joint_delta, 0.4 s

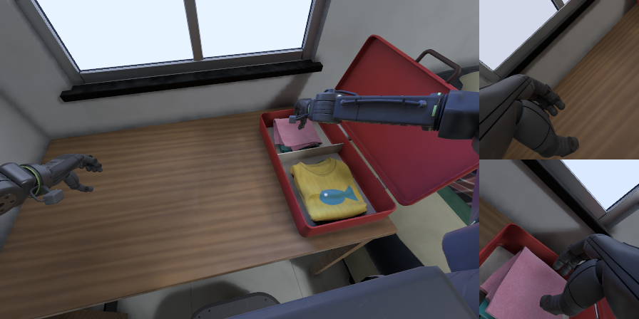R joints 94 58 -117 98 34 -45 81, 610 -322 143, 20 -6 -98, 97 -15 20, 37, tips 12 15 105, 18 64 106, 3 65 105, -11 65 102, -23 67 92. L joints 29 79 -41 123 54 -42 37, 484 283 174, 15 -13 -98, -95 25 -18, 39, tips 12 -13 105, 18 -65 105, 3 -65 106, -11 -65 102, -23 -67 92. Torso joints 716. Base. Head -12 52. Camera 127 -16 619, 60 -13 -79, -21 -98 0

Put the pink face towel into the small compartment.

R393434520520321295780508t500496500i500503500m500504500r500505500l500504500 L500500500500500500500501t500499500i500500500m500501500r500500500l500501500 B500500500
